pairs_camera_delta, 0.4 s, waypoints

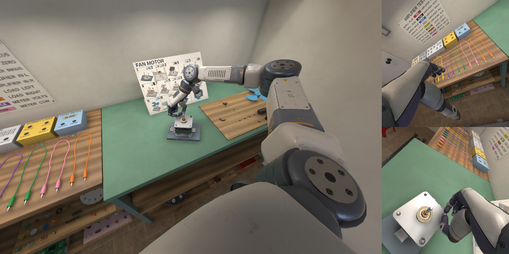R -69 -55 670, 8 74 66, -96 23 -14, 0, tips 18 35 106, 19 56 107, 6 44 67, -10 41 59, -21 40 54. L -518 191 132, 0 69 73, 59 59 -55, 96, tips 15 12 123, 21 -106 124, 4 -106 125, -13 -107 122, -28 -104 102. Base. Camera 531, 0 -69 -73

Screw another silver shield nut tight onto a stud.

R: position x=+2 y=+0 z=+1 rotation rx=+2.8 ry=+26.7 rz=+24.6 grip=+1 thumb thumb_x=+1 thumb_y=+7 thumb_z=-3 index index_x=+1 index_y=-7 index_z=-3 middle middle_x=+0 middle_y=+1 middle_z=-4 ring ring_x=+0 ring_y=+1 ring_z=-3 little little_x=+0 little_y=+1 little_z=-2 | L: position x=+0 y=+0 z=+0 rotation rx=+0.0 ry=+0.0 rz=+0.0 | base forward=+0 left=+0 turn_left=+0.0
